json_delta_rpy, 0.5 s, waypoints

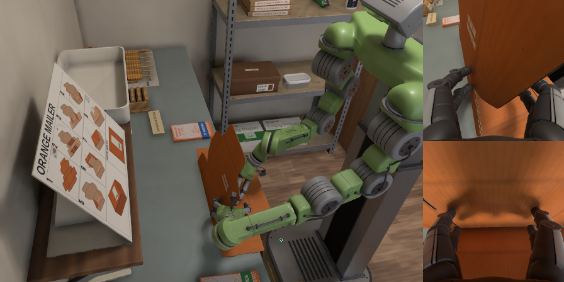R 480 -66 805, 58 -1 -81, 1 100 0, 126, tips 19 -75 146, 18 75 146, -18 73 147, -18 -73 147. L 510 76 857, -27 -79 -55, -92 37 -7, 81, tips 18 50 148, 18 -48 148, -18 -49 148, -18 46 148. Base. Camera 785 866 1889, -18 -73 -66, -98 21 3

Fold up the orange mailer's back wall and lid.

{"right": {"position": {"x": 2.2, "y": 0.4, "z": -13.3}, "rotation": {"roll": 0.5, "pitch": 17.1, "yaw": 0.1}, "grip": 0.93, "thumb": {"thumb_x": 1.9, "thumb_y": 12.0, "thumb_z": 4.0}, "index": {"index_x": 0.0, "index_y": -11.7, "index_z": 3.9}, "middle": {"middle_x": 0.0, "middle_y": 0.3, "middle_z": -0.1}, "ring": {"ring_x": 0.0, "ring_y": 0.4, "ring_z": 0.1}}, "left": {"position": {"x": 57.2, "y": -18.2, "z": 26.4}, "rotation": {"roll": -0.9, "pitch": 28.7, "yaw": 32.6}, "grip": 0.43, "thumb": {"thumb_x": 0.0, "thumb_y": -14.3, "thumb_z": -2.0}, "index": {"index_x": 0.0, "index_y": 15.4, "index_z": -2.0}, "middle": {"middle_x": 0.0, "middle_y": 17.4, "middle_z": -2.0}, "ring": {"ring_x": 0.0, "ring_y": -15.2, "ring_z": -2.0}}, "base": {"forward": -0.1, "left": 0.1, "turn_left": 0.0}}
